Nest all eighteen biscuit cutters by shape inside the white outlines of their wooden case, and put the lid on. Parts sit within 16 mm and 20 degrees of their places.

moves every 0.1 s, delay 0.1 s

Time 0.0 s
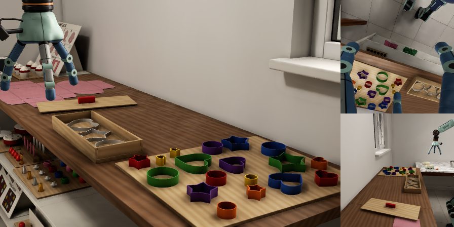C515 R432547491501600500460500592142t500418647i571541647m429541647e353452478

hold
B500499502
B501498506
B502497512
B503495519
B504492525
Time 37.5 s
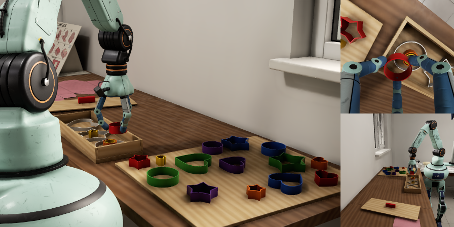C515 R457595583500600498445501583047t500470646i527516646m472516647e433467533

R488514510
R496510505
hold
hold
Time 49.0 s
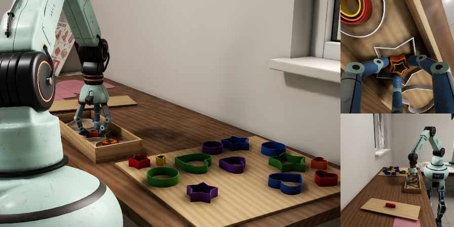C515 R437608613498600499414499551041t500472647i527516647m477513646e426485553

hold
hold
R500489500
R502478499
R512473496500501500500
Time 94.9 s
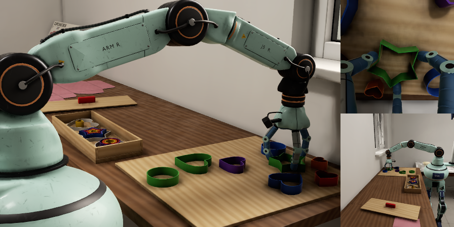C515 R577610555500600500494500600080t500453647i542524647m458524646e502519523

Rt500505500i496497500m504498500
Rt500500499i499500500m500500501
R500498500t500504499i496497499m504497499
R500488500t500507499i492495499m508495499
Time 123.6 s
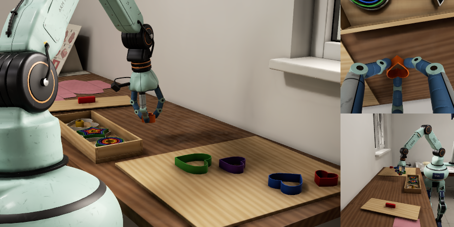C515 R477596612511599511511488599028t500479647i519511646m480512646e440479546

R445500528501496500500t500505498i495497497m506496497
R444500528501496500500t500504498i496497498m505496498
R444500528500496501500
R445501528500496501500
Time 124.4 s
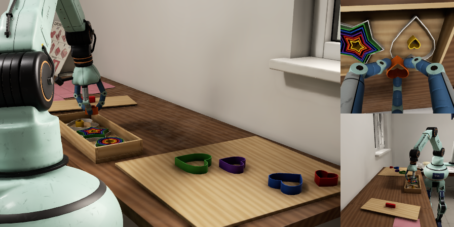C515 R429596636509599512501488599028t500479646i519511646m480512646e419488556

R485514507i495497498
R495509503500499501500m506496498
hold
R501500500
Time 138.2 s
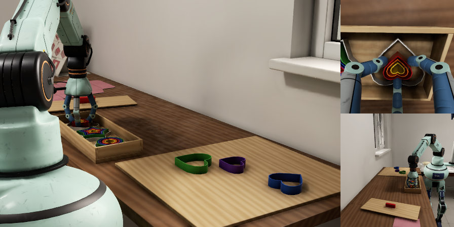C515 R420608641499600499497501600045t500471647i526515646m473516647e418504566

Rt500499499
hold
Rm501500499
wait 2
R500489500500501500500
R502477499
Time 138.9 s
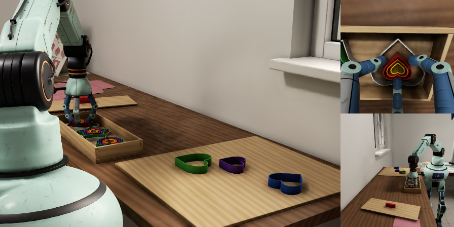C515 R420608640499600499497501600047t500468646i527516646m473516646e418504566

R510472492500503500500
R520474485500506500500t500494500i506503500m494503500
R532480476500507500500t500491500i508505500m491504500
R541487469499508500500i507504500
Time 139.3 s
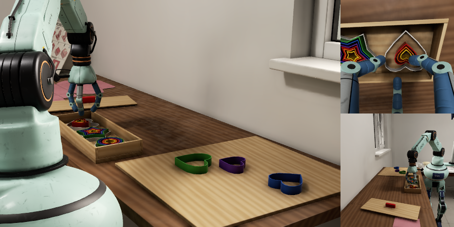C515 R426596636499600500504500600053t500465646i530517647m471517646e420495561

R546493464499509500500m496502500
R547498464500509499500
R548500464500509499500
R547500463499509500500
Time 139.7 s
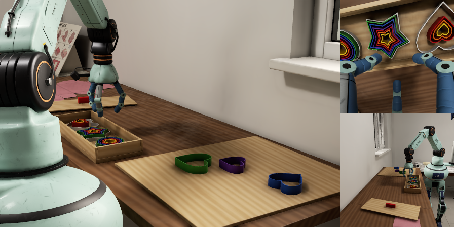C515 R447594621499600500517500599065t500460646i535520647m465520646e429484552

R547499463499509500500
R547499464499509499500
R547500464499509499500
R548500464500509499500
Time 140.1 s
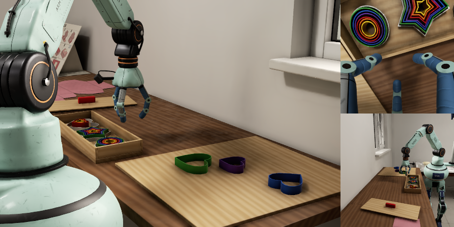C515 R467594605499600500530500595065t500460646i535520647m465520646e438478545

R548500463500509499500
R547500463499509499500
R547500464499509500500
R547500464500510500500
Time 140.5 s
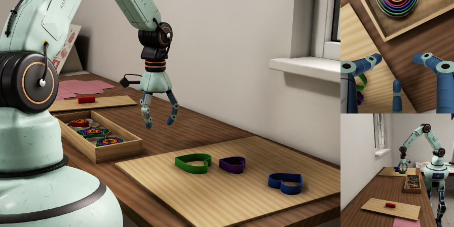C515 R486594590500600500542500591065t500460646i535520647m465520646e447475538

R547500464500509499500
R547500464499509499500
R548500464499509499500
R547501464500509499500
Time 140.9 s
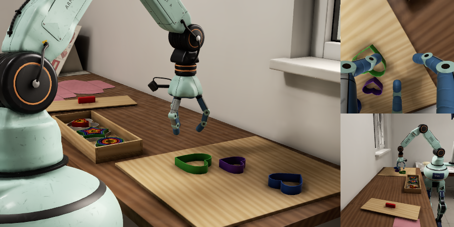C515 R510594573499600500556500583065t500460646i535520647m465520646e458475532

R547501464500509499500
R546502464499509499500
R543507468499509499500
R536514473500507500500
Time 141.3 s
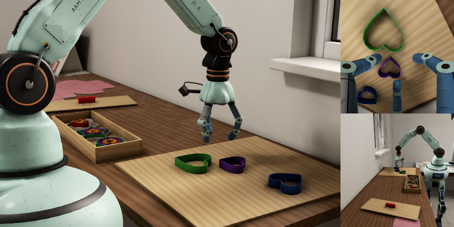C515 R530594557500600500566500575065t500460646i535520647m465520646e470477525

R523518482500505500500
R510517492500503499500
R502510498500502499500
hold
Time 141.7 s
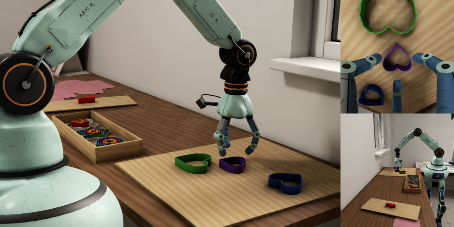C515 R539601551499600500571500570065t500460646i535520647m465520646e479483523

R500500500
hold
R500501501
R500508501
R499515502
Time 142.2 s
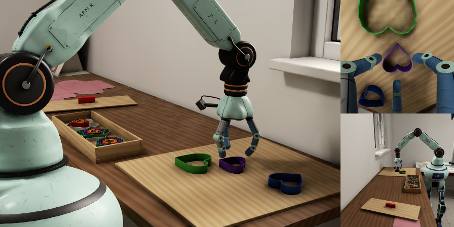C515 R539602551500600500572500570065t500460646i535520647m465520646e479484523

R499516501500499500500
R500514500
R500511500
R500508500t500505500i496498500m504498500
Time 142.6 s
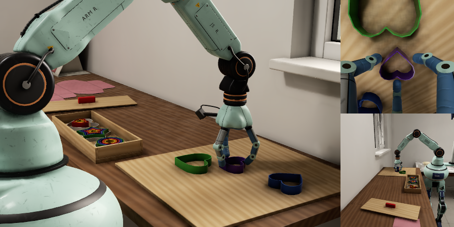C515 R539609551500600500571500570065t500460646i535520647m465520646e481487525

R500505500
Rt500505500i496498500m504498500
Rt500505500i496497500m504498500
Rt500505500i496497500m504498500
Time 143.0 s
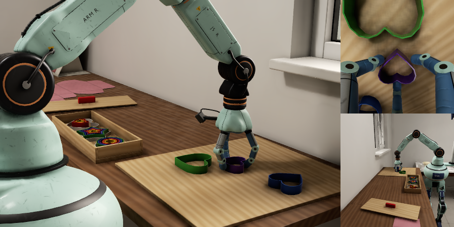C515 R539611551500600500571500570056t500465646i531518647m469518646e482488525

Rt500505500i496498500m504498500
Rt500499500i496498500m499500500
R500498500t500502499i497498499m503498499
R500489501t500506498i493496498m508495498
R498478502500499500500
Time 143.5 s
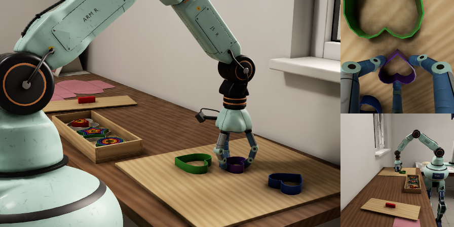C515 R539610551500600500571500570051t500467647i528516647m470517647e482488525

R492471507500497500500
R483471513500494500500
R471477522499493500500
R461484529499492500500
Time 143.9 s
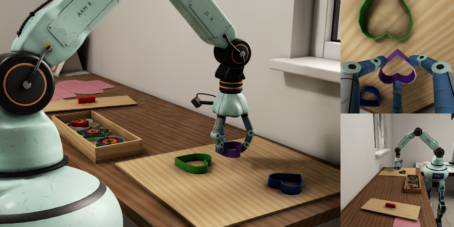C515 R535599554500600501568499574049t500468646i528516647m471517647e476481524

R456492534500491500500
R454497536500491501500
R453499536500491501500
R452500536500491501500
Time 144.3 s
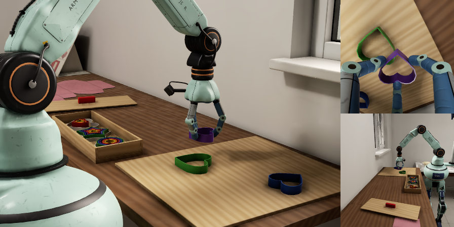C515 R516595568501600500558500582049t500468646i528516647m471517647e463476530

R452500537500491501500
R452500537500491501500
R452500537500491501500
R453500536500491501500
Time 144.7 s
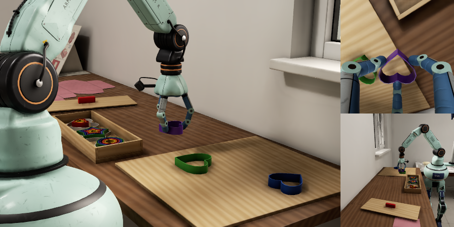C515 R495595584500600499546501589049t500468646i528516647m471517647e452475536

R454500536501491501500
R453501537501491501500
R453501536500491501500
R452500537500490500500
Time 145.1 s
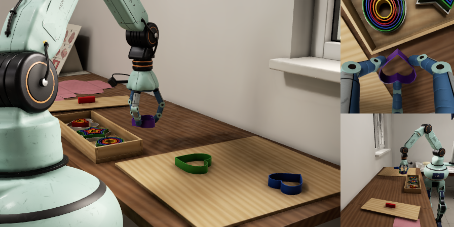C515 R474595600500600499533501594049t500468646i528516647m471517647e442477543

R453500537501491500500
R453500536501491501500
R452500537500491501500
R453501536500491501500
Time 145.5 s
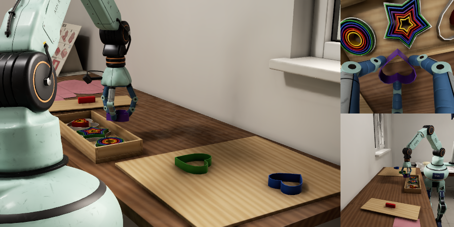C515 R452595616500600499519501598049t500468646i528516647m471517647e432482550

R452501537501491501500
R454501536501491501500
R458503533500492501500
R464506528500493501500
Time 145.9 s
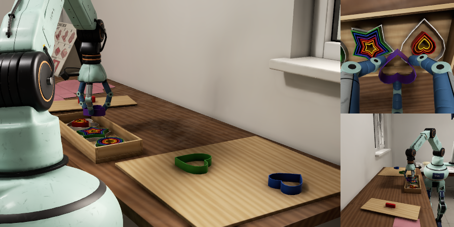C515 R432595632500600499506501600049t500468646i528516647m471517647e423491558

R476510518501495501500
R488513509501497500500
R496509503501498500500
R499503501
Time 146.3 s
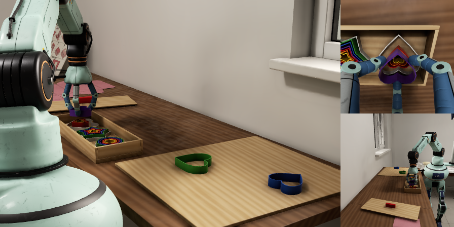C515 R421598640499600498498502600049t500468646i528516647m471517647e418500563

hold
hold
R501503500501501500500
R502507500
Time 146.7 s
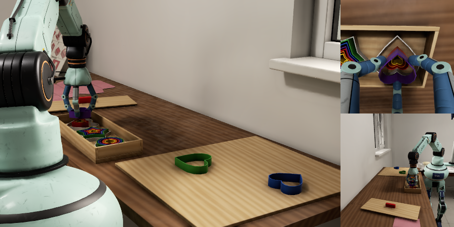C515 R420600641499600499497501600049t500468646i528516647m471517647e418500564

R501508500
R500508500
R500507500
R500506500
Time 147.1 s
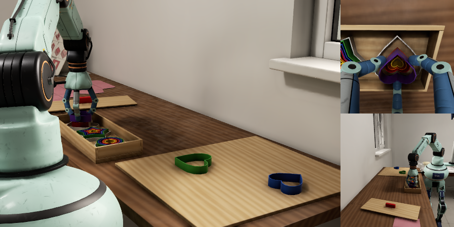C515 R420603641499600500498500600049t500468646i528516647m471517647e418501564

R500506499
R499507499
R499506499
R499504500t500504499i495497498m505496498
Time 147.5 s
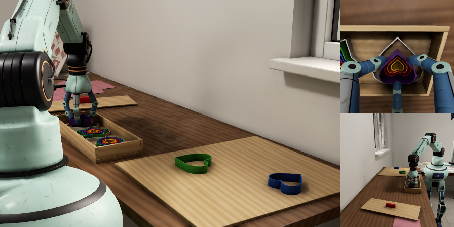C515 R420606641499600500498500600049t500468646i528516647m471517647e418502565

R500502500t500501500i498499500m502499500
R500501500t500499500i501501500m499501500
Rt500497500i503502500m497502500
Rt500495500i504502500m496502500
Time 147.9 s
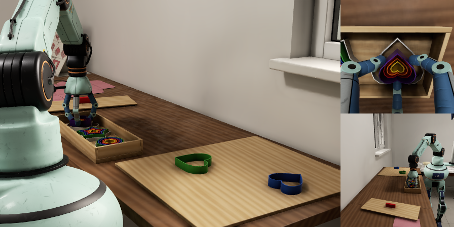C515 R420607641499600500498500600051t500467647i529516647m470517647e418503565

Rt500496500
Ri503502500m499501500
Rt500499500
Rt500499500i501501500
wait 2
R500489500
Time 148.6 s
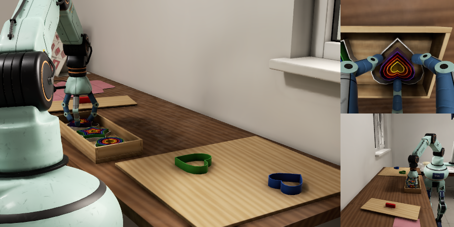C515 R420607641499600500498500600060t500462647i533519647m467519647e418503565

R502478498500501500500
R510473491500503500500
R520476484500505500500t500494500i505503500m495503500
R533482475500507500500t500492500i507504500m493504500
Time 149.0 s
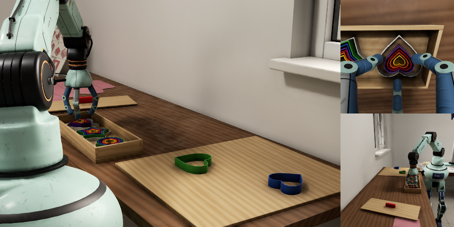C515 R422599639499600500500500600060t500462647i533519647m467519647e419497562

R542489466499508500500
R546495463499508500500
R547498462499509500500
R548499462499509500500
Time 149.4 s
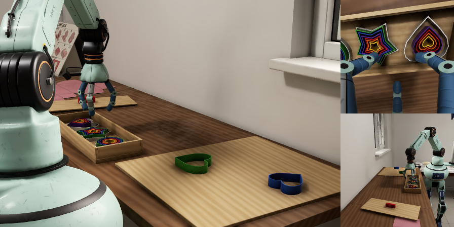C515 R439594626499600500511500599075t500455647i539523647m461523647e426486554

R547499462500509499500
R547500462500509499500
R546500462499508500500
R547500462499508500500
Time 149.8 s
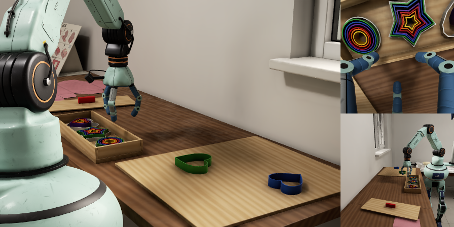C515 R460594609499600501525499597076t500454647i540523647m461523647e435478546

R547500462499509499500
R547499462499509499500
R546499463499508499500
R547500463499508499500
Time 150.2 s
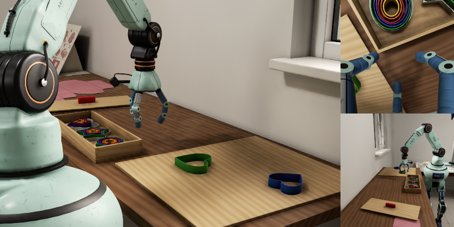C515 R481594592499600500537500593076t500454647i540523647m461523647e445474539

R548500462500509499500
R547501462500509500500
R546500462499509500500
R547500463499508499500
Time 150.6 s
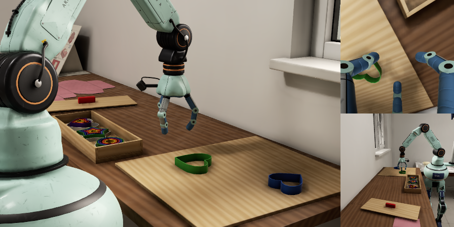C515 R502594576499600501549500587076t500454647i540523647m461523647e455473532

R547500463500508499500
R546501462500509499500
R546500462499509499500
R547500462499509499500
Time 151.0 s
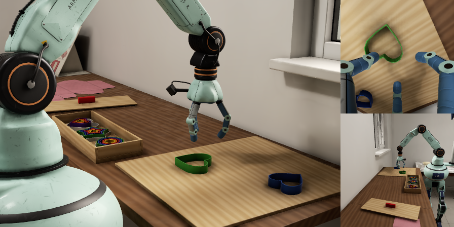C515 R522594559499600501560500580076t500454647i540523647m461523647e467475525

R547500464500508499500
R547501463500508500500
R546501462499509500500
R547501462499509499500
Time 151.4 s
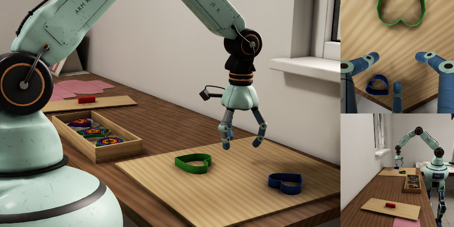C515 R543594543499600501570500572076t500454647i540523647m461523647e479480518

R546503464500508499500
R541508466500508499500
R534514471500507499500
R522518482499505499500
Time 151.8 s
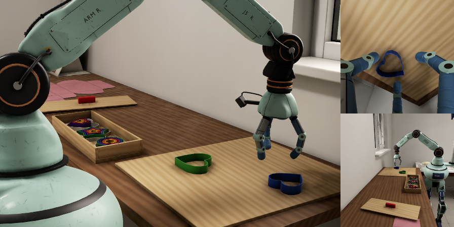C515 R563595526499600501579500562076t500454647i540523647m461523647e492489509

R510518493499503499500
R503511498
hold
hold
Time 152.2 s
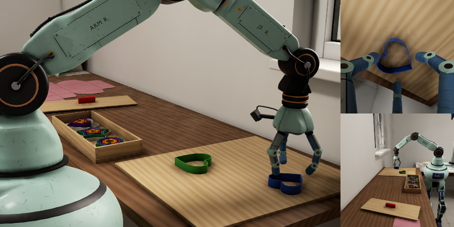C515 R570602521500600500582500558076t500454647i540523647m461523647e497495507

hold
R500506501
R501513501
R501516500
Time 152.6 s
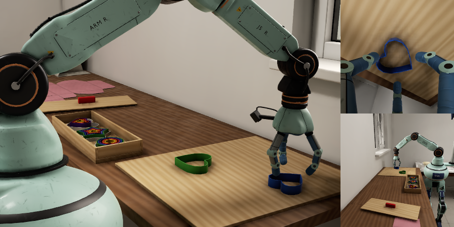C515 R570603521500600500582500558076t500454647i540523647m461523647e497495507

R500514500
R499511500
R499508500t500505500i496498500m504497500
R500505500
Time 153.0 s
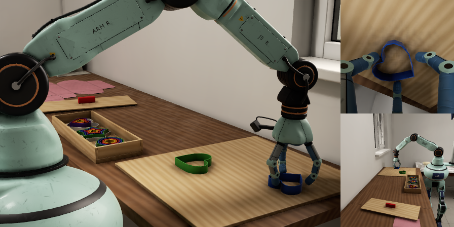C515 R570609522500600500582500558076t500454647i540523647m461523647e499499508

Rt500505500i496497500m504497500
Rt500505500i496497500m504497500
Rt500505500i495497500m505498500
Rt500505500i495498500m505498500
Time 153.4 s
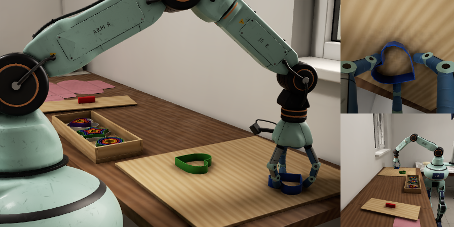C515 R570610522500600500582500558066t500459647i536521647m464520647e499499508

Rt500499500i499500500m501500500
R500499500t500503499i495497499m505497499
R500489500500498500500t500506499i492495498m508495498
R498477501500495500500
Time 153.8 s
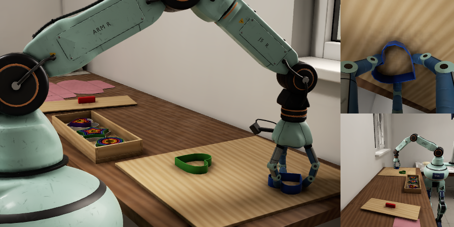C515 R570610522500600500581500558060t500462647i533519647m467519647e499499508

R491471507500490500500t500506499i493496498m507495498
R482471514500484500500
R471477524500479500500
R462484532500476501500
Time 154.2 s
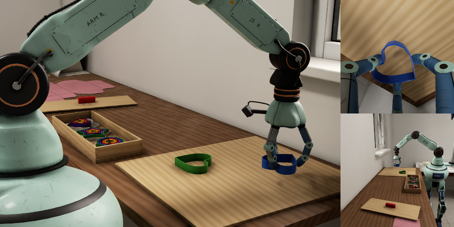C515 R564598526501600500569499573059t500463647i533518647m467519647e494491509

R456492536500474501500
R453497538500473501500
R452499538500473501500
R453500538500473501500
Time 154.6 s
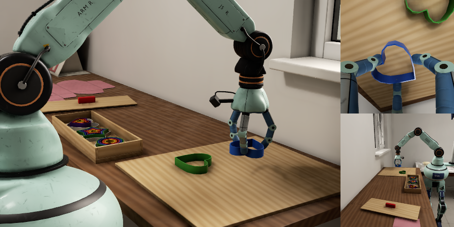C515 R544595542501600500535500594059t500463647i533518647m467519647e481481517

R454500538501473500500
R453500538501473500500
R453499537500474501500
R453499538500473501500
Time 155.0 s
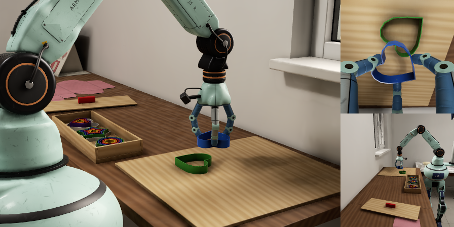C515 R526595556501600500499500600059t500463647i533518647m467519647e468476524

R453500538500473501500
R453500538500473501500
R454500537500473501500
R453500538500473500500
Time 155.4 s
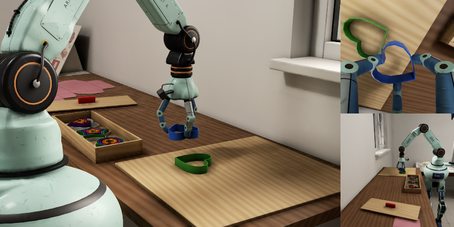C515 R505595573501600500459500591059t500463647i533518647m467519647e457474531

R453500539501473500500
R453500539501473501500
R454500537500474501500
R453501538500473501500
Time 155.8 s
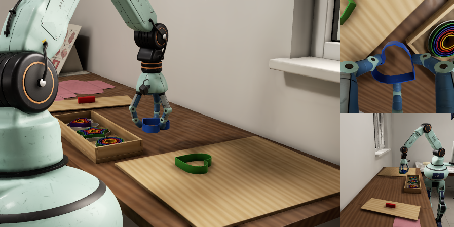C515 R481595592501600500422501563059t500463647i533518647m467519647e446474538

R453500538500473501500
R453500539500473501500
R454500538501473501500
R453501538501473500500
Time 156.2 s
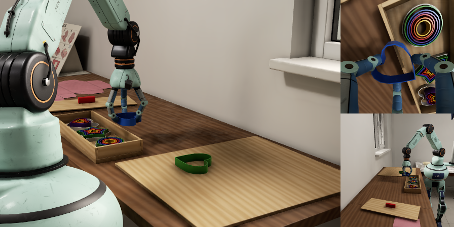C515 R460595609501600500404501526059t500463647i533518647m467519647e436478545

R453500538500473500500
R453500538500473501500
R454501538501474501500
R454501538501474501500
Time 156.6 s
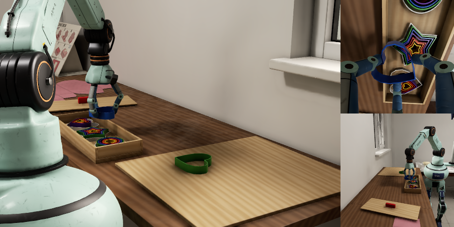C515 R440595625501600500401501485059t500463647i533518647m467519647e427484553

R457503535500475500500t500506498i494496498m506494498
R464506529500479500500
R476511519501485501500
R488513510501490501500
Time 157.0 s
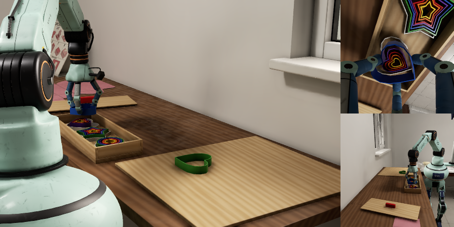C515 R422596639501600500412501452059t500462646i532518646m467518647e419495561

R496509503
hold
R500500500
Ri495496499m507496498
hold
